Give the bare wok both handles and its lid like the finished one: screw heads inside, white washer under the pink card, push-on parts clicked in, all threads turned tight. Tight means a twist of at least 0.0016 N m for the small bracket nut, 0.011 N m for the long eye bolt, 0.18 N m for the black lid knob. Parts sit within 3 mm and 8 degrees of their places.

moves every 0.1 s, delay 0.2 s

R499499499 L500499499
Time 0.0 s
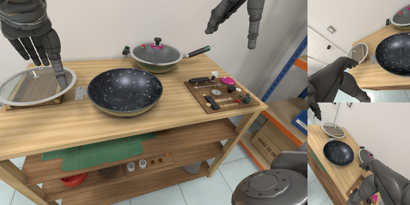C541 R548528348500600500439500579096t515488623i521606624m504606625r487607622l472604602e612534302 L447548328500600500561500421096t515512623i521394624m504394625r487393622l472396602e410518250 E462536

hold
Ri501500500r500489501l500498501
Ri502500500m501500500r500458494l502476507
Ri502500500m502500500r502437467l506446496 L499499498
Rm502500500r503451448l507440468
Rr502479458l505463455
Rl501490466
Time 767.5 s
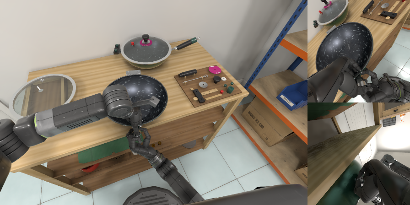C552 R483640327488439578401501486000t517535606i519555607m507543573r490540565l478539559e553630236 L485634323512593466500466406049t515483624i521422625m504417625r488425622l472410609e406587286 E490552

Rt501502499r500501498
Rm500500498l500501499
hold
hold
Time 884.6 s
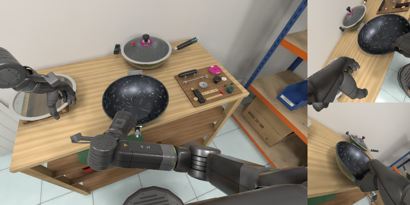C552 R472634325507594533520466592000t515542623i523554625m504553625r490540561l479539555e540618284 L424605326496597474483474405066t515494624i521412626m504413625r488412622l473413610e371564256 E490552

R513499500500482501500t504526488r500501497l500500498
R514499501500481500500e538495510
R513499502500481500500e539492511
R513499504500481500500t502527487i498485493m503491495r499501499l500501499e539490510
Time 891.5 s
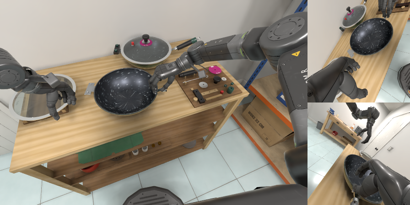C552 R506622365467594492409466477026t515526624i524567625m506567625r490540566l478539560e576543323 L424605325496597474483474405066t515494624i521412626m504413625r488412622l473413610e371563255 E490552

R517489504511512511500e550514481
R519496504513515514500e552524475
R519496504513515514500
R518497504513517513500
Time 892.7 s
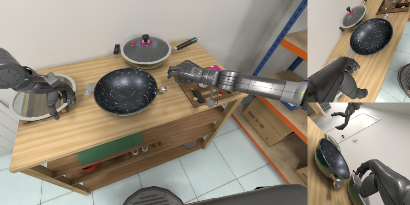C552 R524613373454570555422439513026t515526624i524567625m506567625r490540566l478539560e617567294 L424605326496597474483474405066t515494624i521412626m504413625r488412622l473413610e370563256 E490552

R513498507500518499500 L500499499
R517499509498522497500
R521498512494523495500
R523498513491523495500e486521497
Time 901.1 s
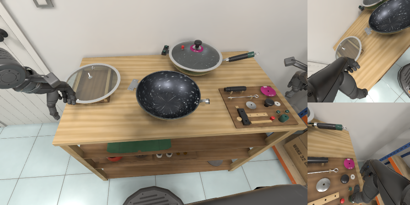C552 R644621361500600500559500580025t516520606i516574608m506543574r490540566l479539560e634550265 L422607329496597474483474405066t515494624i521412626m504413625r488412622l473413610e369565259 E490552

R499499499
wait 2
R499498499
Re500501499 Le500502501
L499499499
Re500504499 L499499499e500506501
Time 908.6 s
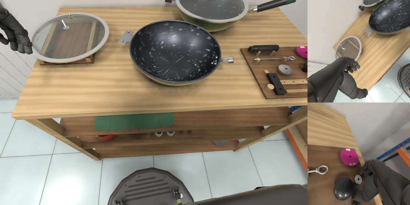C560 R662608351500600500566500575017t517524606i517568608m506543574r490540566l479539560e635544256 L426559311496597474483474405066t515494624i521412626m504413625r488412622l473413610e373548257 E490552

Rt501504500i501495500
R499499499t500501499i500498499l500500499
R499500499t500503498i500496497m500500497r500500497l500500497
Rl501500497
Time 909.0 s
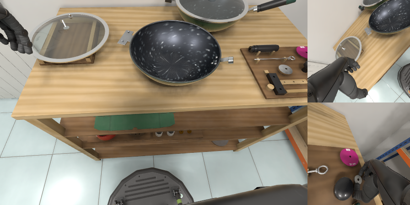C560 R662608351500600500566500575013t517526607i518564609m506543574r490540566l479539560e635544256 L426559311496597474483474405066t515494624i521412626m504413625r488412622l473413610e373548257 E490552

R500500499m500500497r500500497
Rm500500497r500500497l501501498
hold
Rm500500497r500500497l500500498
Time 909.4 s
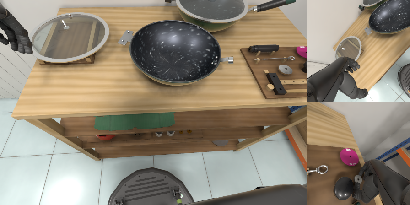C560 R663608351500600500566500575013t518527607i518564608m506544571r490540563l479539557e635544256 L426559311496597474483474405066t515494624i521412626m504413625r488412622l473413610e373548257 E490552

Rm500500497r500500497l500500498
hold
Rm500501497r500501498l500501498
hold
hold
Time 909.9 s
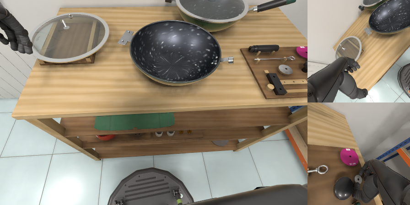C560 R663608351500600500566500575013t518527607i518564608m506544566r490540559l479540554e636544256 L426559311496597474483474405066t515494624i521412626m504413625r488412622l473413610e373548257 E490552

Rr500501499
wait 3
R500499499
Re501507500
hold
R499499500
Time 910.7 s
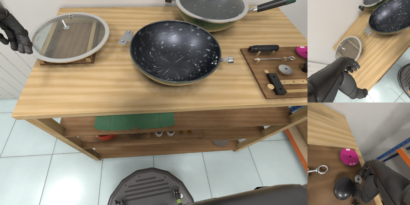C560 R663608351500600500566500575013t518527607i517565608m506545564r490542558l478541552e636544256 L426559311496597474483474405066t515494624i521412626m504413625r488412622l473413610e373548257 E490552

Re501507500
hold
hold
hold
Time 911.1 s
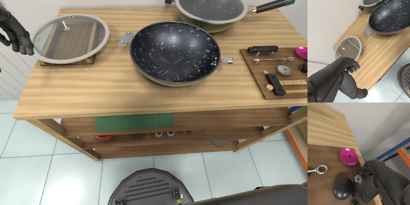C559 R660608355500600500565500576013t518527607i518565608m506545564r490542558l478541552e634546259 L423559312496597474484474405066t515494624i521412626m504413625r488412622l473413610e371547258 E490552

hold
Re500505500 Le500501500
hold
hold
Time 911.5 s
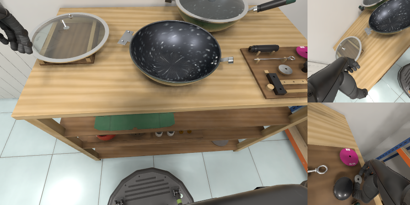C560 R663608351500600500566500575013t518527607i518565608m506545564r490542558l478541552e636547255 L426559311496597474483474405066t515494624i521412626m504413625r488412622l473413610e373548257 E490552

Rt498502498r500501500 L499499499
R499498499
R499496499
R499490499
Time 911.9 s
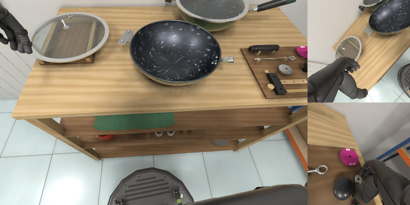C560 R663608351500600500566500575013t518527607i517565608m506545564r490542558l478541552e636548255 L426559311496597474483474405066t515494624i521412626m504413625r488412622l473413610e373548257 E490552

R499481500
R499471499
R497462499e500501499 Le501500500
R492456499
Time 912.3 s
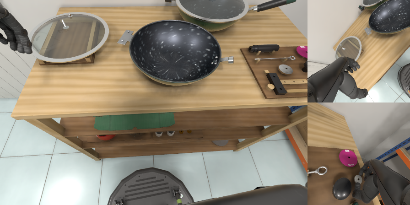C560 R663605351500600500566500575013t516527606i517565608m506545564r490542558l478541553e636548254 L426559311496596474483474405066t515494624i521412626m504413625r488412622l473413610e373548257 E490552

R483451500
R474452499499500501500
R465458501499500503500
R459465504499500506500
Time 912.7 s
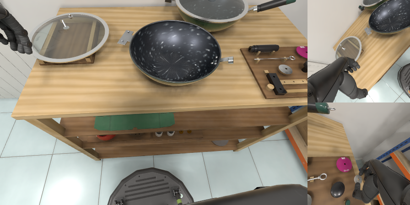C560 R658586351500600501566500575013t516527606i517565608m506545564r490542558l478541553e636548254 L426559311496597474483474405066t515494624i521412626m504413625r488412622l473413610e373549257 E490552

R453474508499500509500
R451481510499499511500
R449484510499497512500
R449485510499496512500
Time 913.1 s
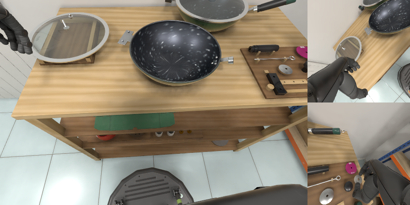C560 R643573353492600500566505575013t516527606i517565608m506545564r490542558l478541553e635550260 L426559311496597474483474405066t515494624i521412626m504413625r488412622l473413610e373549257 E490552

R448486511499495512500e491501524
R448486511499494511500
R448486511499493510500
R448489511500491509500
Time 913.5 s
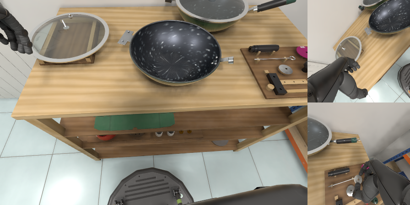C560 R621568358476597497560517578013t516527606i517565608m506545564r490542558l478541553e631552270 L426559311496596474483474405066t515494624i521412626m504413625r488412622l473413610e373549257 E490552

R448489511500490508500
R447490511500489507500
R447490510501488505500
R447490510501487504500
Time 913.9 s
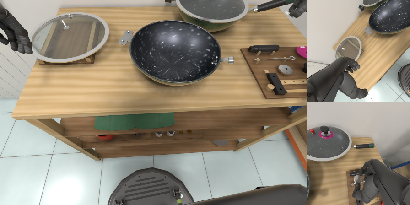C560 R599563362464593493547525584013t516527606i517565608m506545564r490542558l478541553e626553281 L426560311496596474483474405066t515494624i521412626m504413625r488412622l473413610e373549257 E490552

R447491511502487503500e480498525
R446493511502486502500
R446493511503486501500
R445494511503485500500
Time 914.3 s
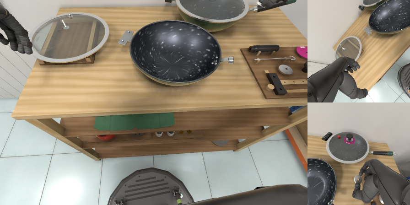C560 R577559367460591487530526592013t516527606i517565608m506545564r490542558l478541553e618553292 L426560311496596474483474405066t515494624i521412626m504413625r488412622l473413610e373548257 E490552

R445495511504485498500
R445495510505485496500
R445495510506486495500
R445496510507486494500
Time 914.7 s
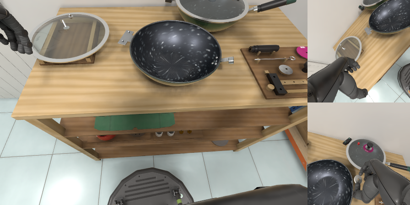C560 R551557373465592482507522597013t516527606i517565608m506545564r490542558l478541553e602552306 L426560311496596474483474405066t515494624i521412626m504413625r488412622l473413610e373549257 E490552

R445498510508486492500e463491520
R445499509509486491500e462489518
R445499509509487490500t501502499e460489516
R447500508509488490500
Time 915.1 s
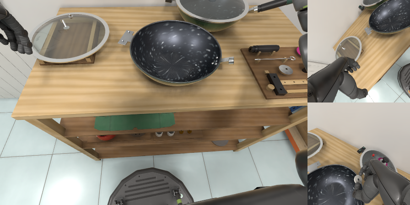C560 R529557377479597485488512598013t516527606i517565608m506545564r490542558l478541553e587549314 L426560310496596474483474405066t515494624i521412626m504413625r488412622l473413610e373548257 E490552

R454500507509490490500
R464500506508492492500
R475500503506494494500
R484500502504497496500
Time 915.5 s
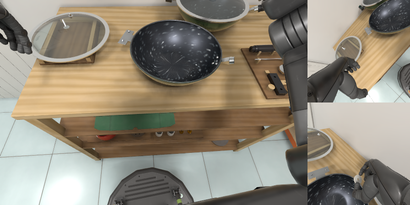C560 R510557381493600494474504596013t518527607i517565608m506545564r490542558l478541553e575546318 L426559310496596474483474405066t515494624i521412626m504413625r488412622l473413610e374548257 E490552

R493499501
hold
hold
hold
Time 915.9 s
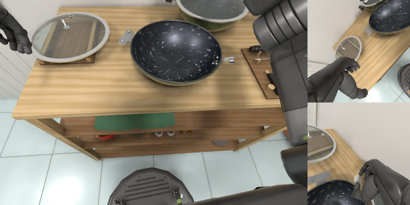C560 R502557383501600500469500595013t518527607i517565608m506545564r490542558l478541553e568544319 L426559310496597474483474405066t515494624i521412626m504413625r488412622l473413610e374548257 E490552

hold
R502499498
R503499498
hold
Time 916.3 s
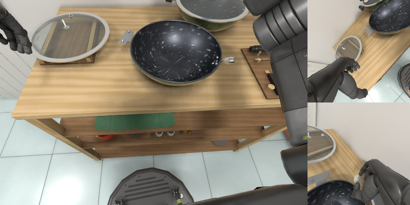C560 R502557383500600500469500595013t518527607i517565608m506545564r490542558l478541553e568544319 L426559310496597474483474405066t515494624i521412626m504413625r488412622l473413610e374548257 E490552

R502499499
hold
hold
B501501504
B503503516
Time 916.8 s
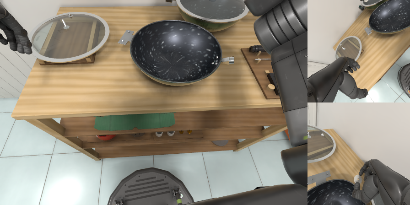C560 R503557382500600500469500595013t518527607i517565608m506545564r490542558l478541553e569544319 L426559310496597474483474405066t515494624i521412626m504413625r488412622l473413610e374548257 E490552

B506507533
B509511548
B511513559
Rt499502498 B512514565
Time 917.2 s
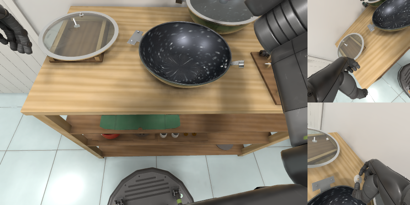C559 R499555383500600500468500595013t518527607i517565608m506545564r490542558l478541553e567543319 L423557310496596474484474405066t515494624i521412626m504413625r488412622l473413610e372547258 E490552

B513515568
B512514563
B510512555
B508509542
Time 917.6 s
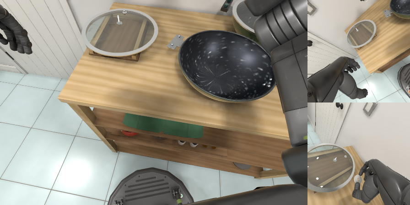C560 R494555384500600500465500594013t517527607i517565608m506545564r490542558l478541553e562542323 L419557309497596474487474404066t515494624i521412626m504413625r488412622l473413610e369546254 E490552

B505506527
B502502511
hold
hold
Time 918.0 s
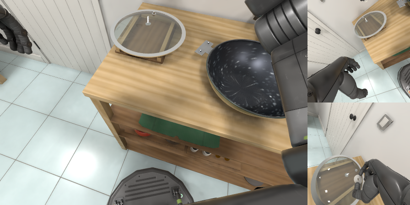C559 R502555383501600500468500595013t517527607i517565608m506545564r490542558l478541553e570542320 L426557310496597474484474405066t515494624i521412626m504413625r488412622l473413610e375546256 E490552

hold
hold
hold
hold
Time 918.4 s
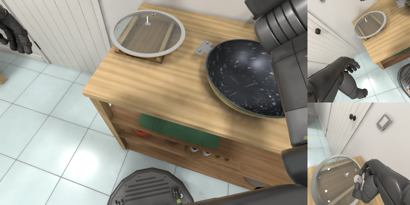C559 R504555384500600500470500596013t517527607i517565608m506545564r490542558l478541553e568542319 L426557313495597474482474405066t515494624i521412626m504413625r488412622l473413610e372546260 E490552

hold
hold
E489490
E466467
E439442
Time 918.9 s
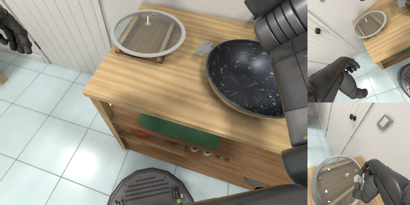C559 R504555384500600500470500596013t517527607i517565608m506545564r490542558l478541553e568542319 L426557313495597474482474405066t515494624i521412626m504413625r488412622l473413610e373546260 E490552

E425428
E432436
hold
hold
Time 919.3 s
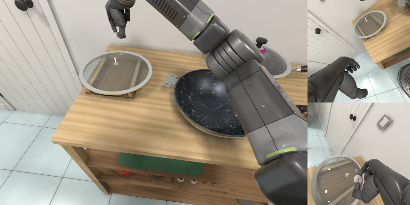C548 R471558381500600500452500587013t517527607i517565608m506545564r490542558l478541553e547546331 L409561296501597474501474404066t515494624i521412626m504413625r488412622l473413610e368550234 E476539

hold
hold
hold
hold
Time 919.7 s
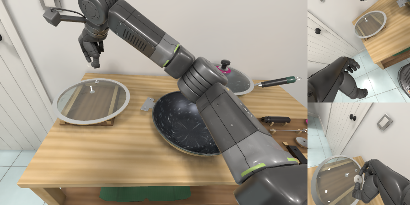C540 R450561374500600500439500579013t517527607i517565608m506545564r490542558l478541553e533548336 L401564281505597474516474405066t515494624i521412626m504413625r488412622l473413610e370552213 E470533

hold
R497507504
R493516508
R488526514
R485532518
R484534518
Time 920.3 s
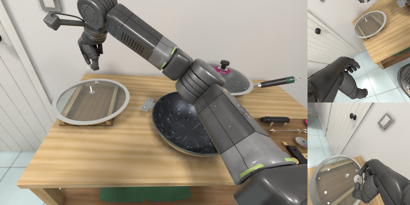C540 R448565376500600500439500579013t517527607i517565608m506545564r490542558l478541553e531550336 L401564280505597474516474405066t515494624i521412626m504413625r488412622l473413610e370553213 E470533

R486533516
R491529511
R496525505
R499517502
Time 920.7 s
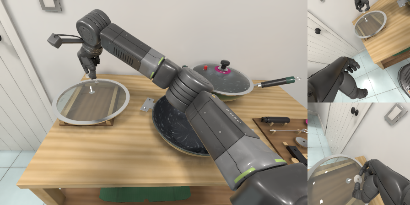C540 R441579383501600499439501579013t517527607i517565608m506545564r490542558l478541553e525555335 L401564280505597474516474405066t515494624i521412626m504413625r488412622l473413610e370552212 E470533

R501510500
R502504499
R502501499
hold
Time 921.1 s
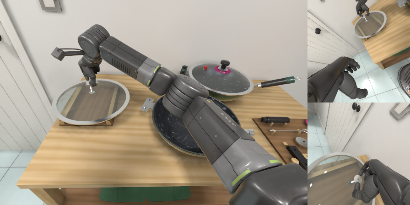C540 R440587385500600500439500579013t517527607i517565608m506545564r490542558l478541553e524560334 L401563280505597474516474405066t515494624i521412626m504413625r488412622l473413610e370552212 E470533

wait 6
R501501499
R501503499
R502505499
R502506499
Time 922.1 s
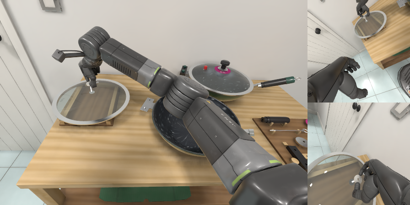C540 R440588385500600500439500579013t517527607i517565608m506545564r490542558l478541553e524560334 L401564280505597474516474405066t515494624i521412626m504413625r488412622l473413610e370552212 E470533

R502507499
R501508499
R501508499
R501507499
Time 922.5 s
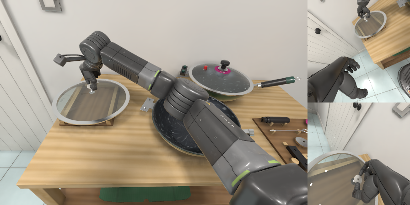C540 R440591385500600500439500579013t517527607i517565608m506545564r490542558l478541553e525562334 L401564280505597474516474405066t515494624i521412626m504413625r488412622l473413610e370552212 E470533

R501505500
R501504500e501500500
hold
hold
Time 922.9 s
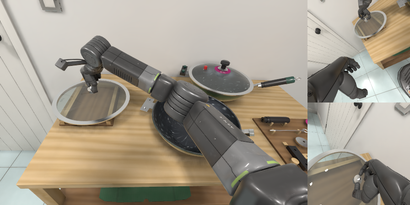C540 R440594385500600500439500579013t517527607i517565608m506545564r490542558l478541553e525564334 L401564280505597474516474405066t515494624i521412626m504413625r488412622l473413610e370552212 E470533

hold
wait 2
Rt499501499i500498499
Rt500500501i500499500
Rt500499500i500501500
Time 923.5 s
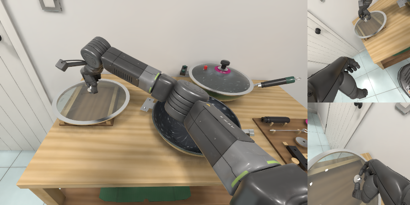C540 R440595385500600500439500579013t517527607i517565608m506545564r490542558l478541553e526563334 L401563280505597474516474405066t515494624i521412626m504413625r488412622l473413610e370552212 E470533

Rt500498500i500502500
Rt500497500i500505500m500500501r500500501l500500501
Rt499493500i499508500m500499505r500498503l501498503
Rt499495500m500499507r500498504
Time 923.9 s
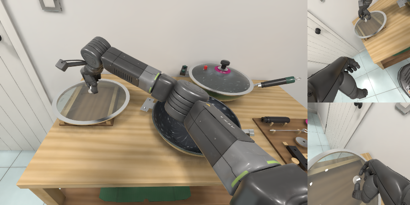C540 R440595385500600500439500579015t517525607i517566608m506545564r490542558l478541553e526563334 L401563280505597474516474405066t515494624i521412626m504413625r488412622l473413610e370552212 E470533

Rm500499507r500498504l501498503
Rr500499503l500500502
Rm500500503l500500502
Rr500500502l500500502
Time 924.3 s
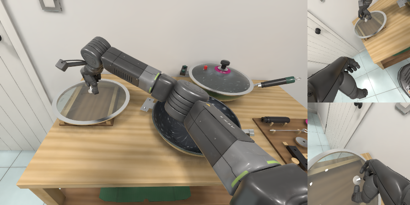C540 R440595385500600500439500579024t516520607i516574608m506543572r490540562l479539556e526563334 L401563280505597474516474405066t515494624i521412626m504413625r488412622l473413610e370552212 E470533

hold
Rr500500502l500500502
hold
hold
Rr500501501
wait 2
R502493499
R502485499
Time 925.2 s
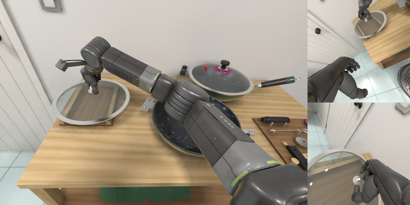C540 R440595385500600500439500579024t516520607i516574608m506543574r491540566l479539560e526563334 L401563280505597474516474405066t515494624i521412626m504413625r488412622l473413610e370552212 E470533

R501474500
R501467499
R501460499
R501458499
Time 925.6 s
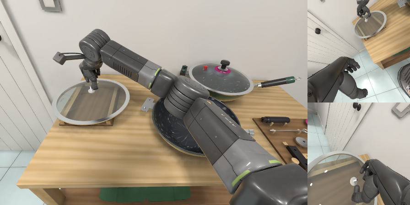C540 R440587385500600500439500579024t516520607i516574608m506543574r491540566l479539560e525561334 L401563280505597474516474405066t515494624i521412626m504413625r488412622l473413610e370552212 E470533

R501462499
R502472499
R502485500
hold
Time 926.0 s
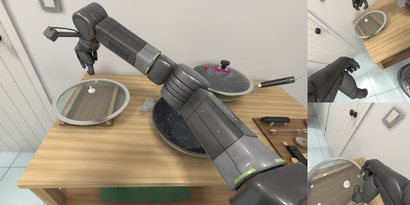C540 R440572384500600500439500579024t516520607i516574608m506543574r491540566l479539560e522552334 L401563280505597474516474405066t515494624i521412626m504413625r488412622l473413610e370552212 E470533

hold
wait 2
Rt501498503i500504505m500500504
Rt502490512i501514514m499505522
Rt501479517i502524516m498522542
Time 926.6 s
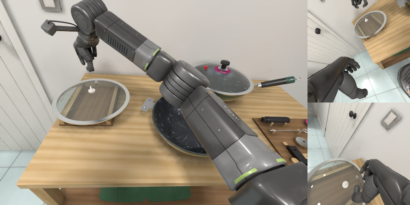C540 R440570384500600500439500579024t516520607i516574608m506543574r491540566l479539560e521550333 L401563280505597474516474405066t515494624i521412626m504413625r488412622l473413610e370552212 E470533

Rt501473511i504525508m499554543
Rt500479503i506513502m500552525
Rt498489500i505506500m502538507
Rm502517500
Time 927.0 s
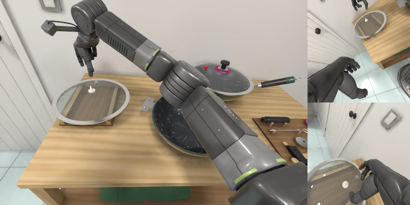C540 R440570384500600500439500579082t518495624i519602624m504580624r491540566l479539560e521550333 L401563280505597474516474405066t515494624i521412626m504413625r488412622l473413610e370552212 E470533

Rm501507500
Rt499499500i501501500
hold
hold
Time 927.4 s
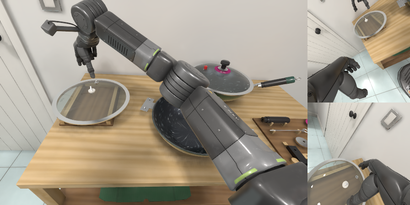C540 R440570384500600500439500579096t515488623i524606624m506606625r491540566l479539560e521550333 L401563280505597474516474405066t515494624i521412626m504413625r488412622l473413610e370552212 E470533

R514498499497501502500t500508502i500497501m500497500
R529496498494503504500i500495501m500495500e527504509
R546495498491505505500t500506501i500495501e542507511
R557494496488506506500i500498500m500495500e549510510
R563495496486507507500i500502499e552512507
